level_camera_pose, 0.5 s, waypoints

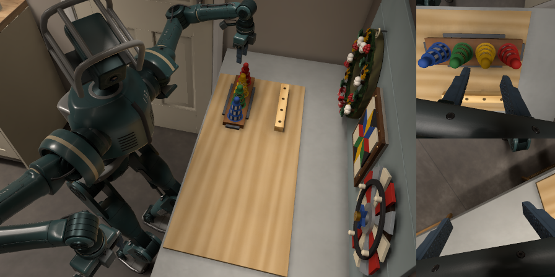R -257 881 300, 0 100 0, 48 0 88, 110. L 142 885 1152, 0 100 0, 44 0 90, 48. Base. Camera 1121, 0 78 63, 100 0 0
R436720325500600500548500588110 L535721538500600500544500590048 B500500500

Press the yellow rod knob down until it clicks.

R436720325500600500547500588110 L534719538500600500544500590110
